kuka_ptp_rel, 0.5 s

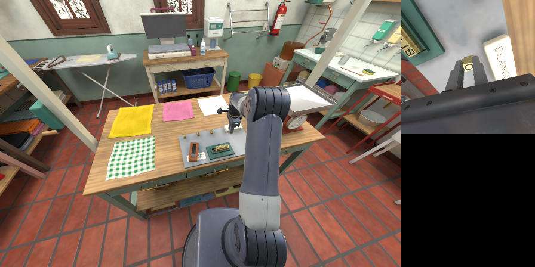R joints 0 51 64 -1 64 -100, 617 -5 86, 1 -1 -100, 99 17 0, 19. Torso joints 535. Base. Camera 21 157 699, 67 3 -74, 5 -100 0

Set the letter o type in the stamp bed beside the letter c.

PTP_REL {A1 -7.63, A2 -10.40, A3 16.22, A4 0.40, A5 -5.52, A6 2.84}
GRIP(12.1)
